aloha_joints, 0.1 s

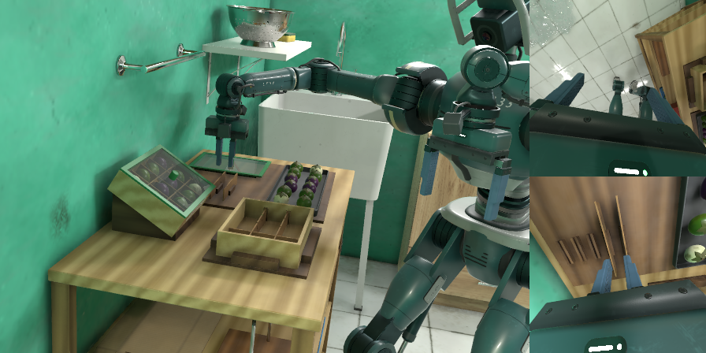R joints 109 88 -114 88 -89 85 -44, 376 -563 859, 0 0 -100, -68 73 0, 22. L joints 111 45 -92 93 -75 101 -131, 476 223 1030, 0 0 -100, 0 -100 0, 110. Torso joints 317. Base. Camera 1286 724 1318, -61 -74 -30, -79 61 9
[1.933, 0.778, -1.614, 1.615, -1.301, 1.768, -2.282, 1.00, 1.897, 1.544, -1.983, 1.531, -1.560, 1.490, -0.764, 0.20, 0.317, 0.000, 0.000, 0.000]

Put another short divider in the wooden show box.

[1.933, 0.778, -1.614, 1.615, -1.301, 1.768, -2.282, 1.00, 1.880, 1.534, -1.979, 1.450, -1.549, 1.478, -0.819, 0.20, 0.317, 0.000, 0.000, 0.000]
